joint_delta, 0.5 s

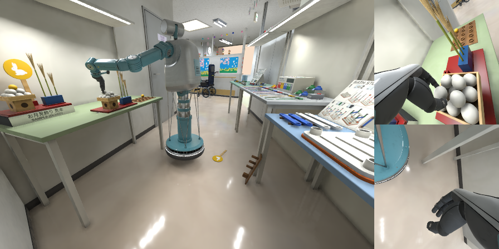R joints -22 19 -19 90 -20 -58 9, 153 -334 556, -39 -57 -72, 80 16 -57, 24, tips 15 27 124, 21 66 125, 4 66 126. L joints 36 63 -15 62 95 -77 -67, 480 531 896, 0 0 -100, -70 71 0, 19, tips 15 -24 124, 15 -70 126, 7 -45 63. Torso joints 306. Base. Camera -538 1340 1036, 33 -87 -37, -94 -35 -1

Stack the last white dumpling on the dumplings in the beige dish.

R500500500500500500500501t500500500 L494487498482496511482485t500490498i501510498m500500500 B500500500
